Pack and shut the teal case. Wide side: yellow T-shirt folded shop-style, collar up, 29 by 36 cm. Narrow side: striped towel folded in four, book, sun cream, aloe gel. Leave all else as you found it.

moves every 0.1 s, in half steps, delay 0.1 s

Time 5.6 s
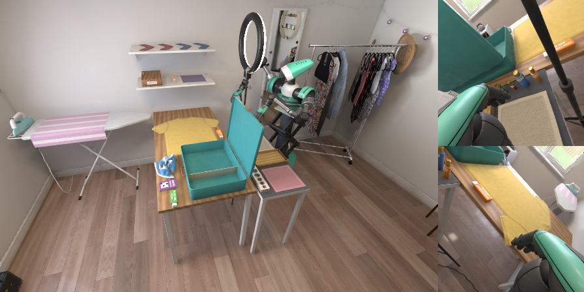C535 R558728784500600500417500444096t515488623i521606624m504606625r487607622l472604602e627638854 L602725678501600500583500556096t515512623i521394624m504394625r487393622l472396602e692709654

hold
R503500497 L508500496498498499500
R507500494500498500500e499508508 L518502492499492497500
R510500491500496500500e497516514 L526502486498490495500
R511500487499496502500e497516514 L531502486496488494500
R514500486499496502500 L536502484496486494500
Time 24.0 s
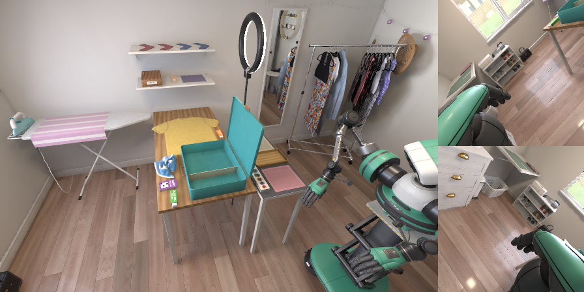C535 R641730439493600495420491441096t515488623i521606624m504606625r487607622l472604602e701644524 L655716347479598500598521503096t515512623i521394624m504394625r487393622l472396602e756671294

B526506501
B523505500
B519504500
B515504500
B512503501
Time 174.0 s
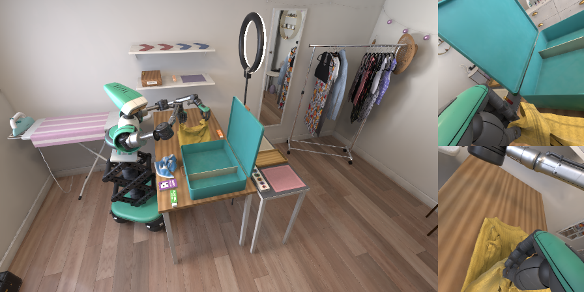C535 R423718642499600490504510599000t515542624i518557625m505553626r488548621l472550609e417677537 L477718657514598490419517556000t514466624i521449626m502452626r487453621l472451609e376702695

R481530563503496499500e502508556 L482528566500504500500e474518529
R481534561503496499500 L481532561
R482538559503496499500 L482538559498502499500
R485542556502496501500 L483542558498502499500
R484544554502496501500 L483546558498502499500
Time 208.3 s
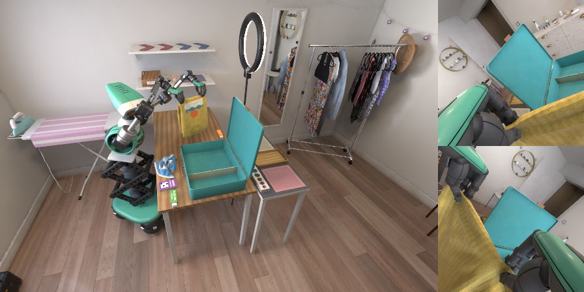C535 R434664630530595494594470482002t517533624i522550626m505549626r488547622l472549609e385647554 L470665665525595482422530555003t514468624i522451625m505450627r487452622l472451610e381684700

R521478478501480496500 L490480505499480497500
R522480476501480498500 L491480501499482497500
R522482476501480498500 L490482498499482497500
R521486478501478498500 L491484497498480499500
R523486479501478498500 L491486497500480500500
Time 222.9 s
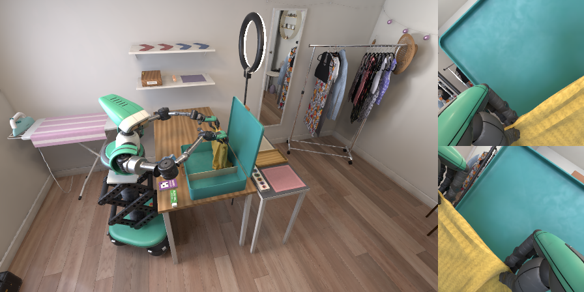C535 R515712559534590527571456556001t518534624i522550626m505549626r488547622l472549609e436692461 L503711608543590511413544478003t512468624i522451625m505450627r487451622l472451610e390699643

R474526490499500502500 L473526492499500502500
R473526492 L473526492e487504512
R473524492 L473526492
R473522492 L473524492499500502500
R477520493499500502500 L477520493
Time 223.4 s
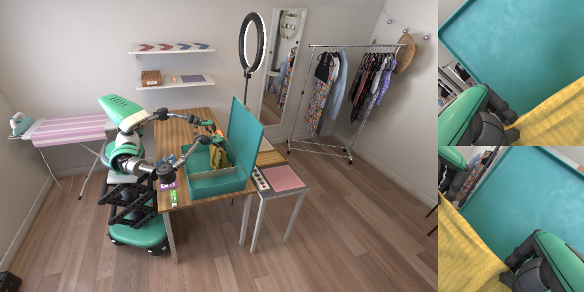C535 R508719557534590527571457556001t518534624i522550626m505549626r488547622l472549609e434695455 L495719606542590510413544478003t512468624i522451625m505450627r487451622l472451610e386701647

R482516496 L484514496
L492508499
L496502499
hold
hold
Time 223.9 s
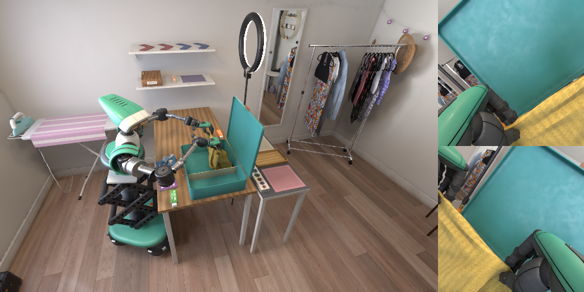C535 R504722556533591526571458556001t518534624i522550626m505549626r488547622l472549609e433697453 L492722605542590510412543478003t512468624i522451625m505450627r487451622l472451610e385703649

hold
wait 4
R493506497 L494506498
R487512495498500499500 L486512497
R481518493 L481518495499500502500
R475522493499500502500 L477522493
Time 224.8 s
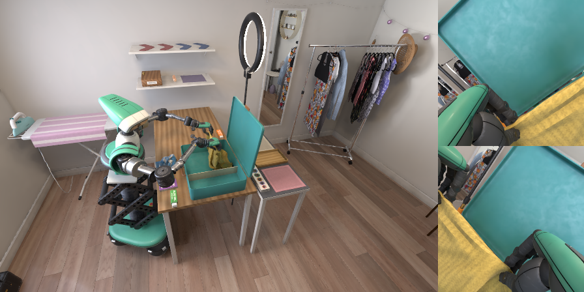C535 R503724556533591526571458556001t518534624i522550626m505549626r488547622l472549609e433697452 L490724604541590510412543478003t512468624i522451625m505450627r487451622l472451610e384704649

R473526492 L473526492499500502500
R475524493499500502500 L473526492501500503500
R475526493497500503500 L475524493500500504500
R472526494e493500489 L475524493
R475524493497500501500 L473524492499500504500e488502508
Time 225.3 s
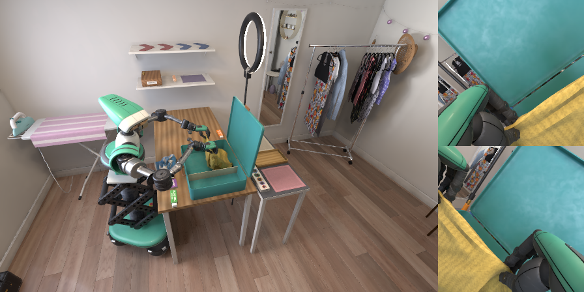C535 R496731554532592525572460557001t518534624i522550626m505549626r488547622l472549609e431700448 L484731602539591510411540478003t512468624i522451625m505450627r487451622l472451610e381706651

R475522493499500504500 L473524492e489502507
R473524492499500504500 L475522493499498504500e488504508
R473524492497500503500 L473526492
R473526492497500503500 L473524492499500504500
R472524494497498503500 L475522493
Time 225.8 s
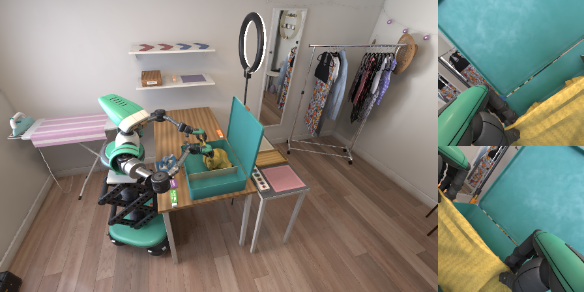C535 R489737552530593523573463557001t518533624i522550626m505549626r488547622l472549609e429701445 L476738600537593509410538477003t512468624i522451625m505450627r487451622l472451610e378708653

R472524494 L474524495500500504500
R475522493499500504500 L472524494500500504500
R475524493498500506500 L473522492499500504500
R473524492496500505500 L473524492498500506500
R473524492497500503500 L473526492498500506500
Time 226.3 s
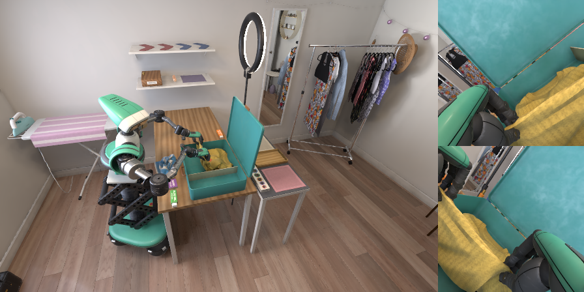C535 R481744550526594521574466558001t518533624i522550626m505549626r488547622l472549609e427703442 L469744598534594508409535477003t512468624i522451625m505450627r487451622l472451610e375710655

R472522494497500503500 L473524492498500506500
R472522494496500505500 L475522493500500506500
R472522494496500505500 L473522492500500506500
R473522492496500505500 L472522494498500506500e492500505
R473522492496500505500 L472520494498500506500
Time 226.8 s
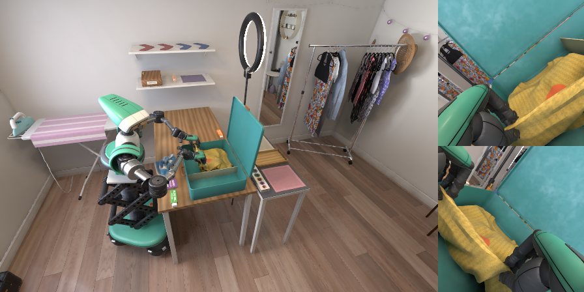C535 R474751548523596518575471559001t518533624i522550626m505549626r488547622l472549609e425705441 L462751596528596507407529477003t512468624i522451625m505450627r487451622l472451610e373713656

R471522491496500505500 L472520494498500506500
R470520493496500505500 L471520491500500506500
R471518491496500505500e496496494 L469518491500500506500
R471516491496500505500 L470516493498500506500
R475512493496500505500 L474514495498500506500
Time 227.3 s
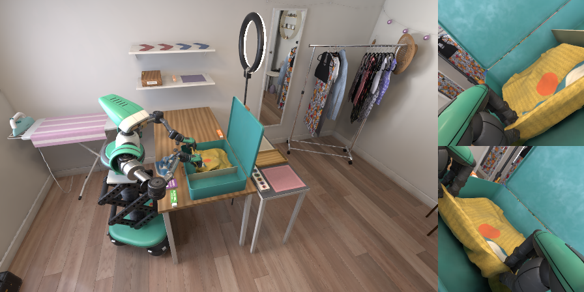C535 R466757545519597515576476560001t518533624i522550626m505549626r488547621l472549609e424706439 L454757594523597506406524476003t512468624i522451625m505450627r487451622l472451610e371714657

R481510495 L481510495498500506500
R491506497 L491506497
R496502499499498502500
hold
hold
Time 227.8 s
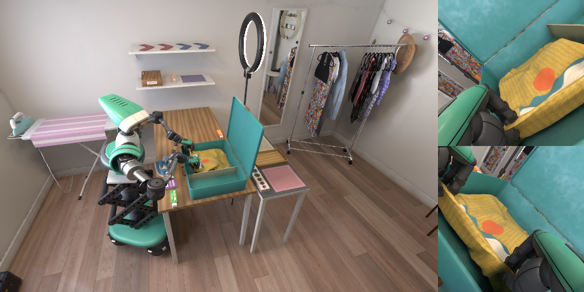C535 R462759544516598513577479561001t518533624i522550626m505549626r488547621l472549609e423707438 L449759593520598505405521476003t512468624i522451625m505450627r487451622l472451610e370715657

hold
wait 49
R498502499497500501500 L497502501499500502500
R498508499496500505500 L496508500500500506500
R497512501493500508500 L494512498498500512500
R497516501491500512500 L493514497497500514500t508459480
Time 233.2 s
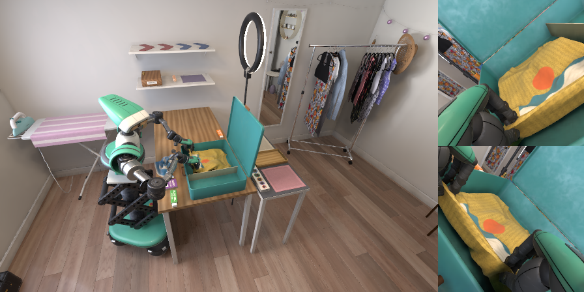C535 R462760544515598511577482561001t518533624i522550626m505549626r488547621l472549609e424707439 L449760593518598505405519476003t512468624i522451625m505450627r487452622l472451610e370715657

R498516499491500512500 L493516497497500514500
R496516499491500512500 L493516497495500513500
R496512500492500510500 L494512500496500511500
R497510501495500507500 L496508500498500510500
R498504499497500503500 L498504499
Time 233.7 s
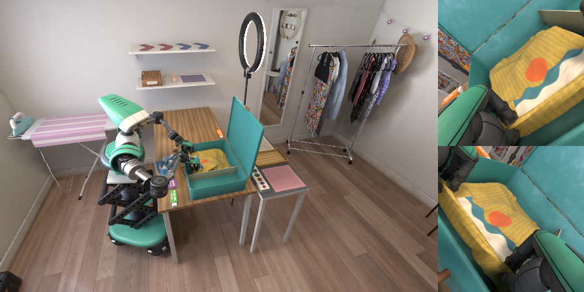C535 R460764544504600504578494562001t518533624i522550626m505549626r488547621l472549609e427706442 L447764592506600501403506476003t512468624i522451625m505450627r487452622l472451610e371715656

hold
L498500499
R500500500
hold
hold
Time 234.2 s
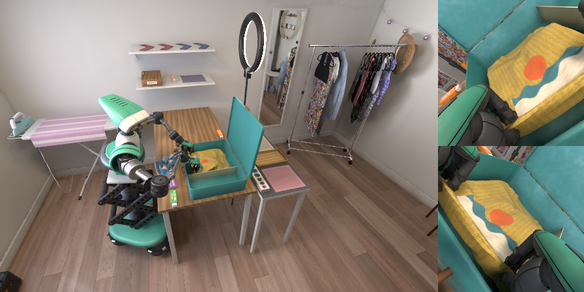C535 R460765544503600502578496562001t518533624i522550626m505549626r488547621l472549609e427706443 L446765592503600501403504476003t512468624i522451625m505450627r487452622l472451610e371715656

R500500500
hold
R500500500
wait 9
Rt502538481i496477488m500488493r500501500l500501500 L502498501t508460482i496521489m501514492r501501500
R502500501t500525490i498489495m499498497r499508501l499507501 Lt506473490i498509495m500503495r500494501l498493501
Rt498502499i499509500m499516501r499519501l499517501 L502498501t504496499i499489501m500488498r499482501l498483501
R502498501t497489500i499519500m500519499r499521500l500519500 L502498501t503510500i500480500m501482498r500482500l501479500
Rt497486501i500519500r501514500 L502498501t503513501i499481500m501486499r501488499l502484499
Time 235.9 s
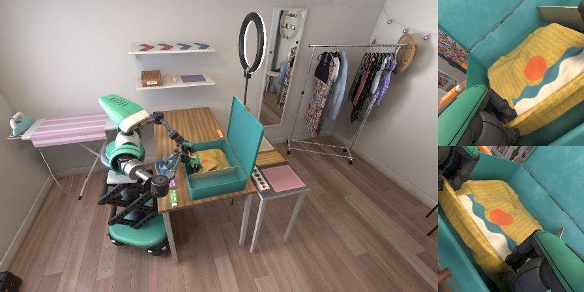C535 R461765544503600502578496562004t517535624i521554626m504554626r487556622l471557610e427707443 L447765592503600501403504476005t512466624i521447626m504445626r487444623l470443611e372715656

R502496501t498487501i500515499m500511499r501508499l501508499 L502498501t501512501i500486499m500489500r501492499l502493499
R504498501t499496500i500505499m500505500l501505500 L502498501t500504500i500495499m500495500l501496499
Ri500500499r500502500 L502498501m500498500
R502498501t500501500i500498500 L502498501i500501500
R503498499 L503498499
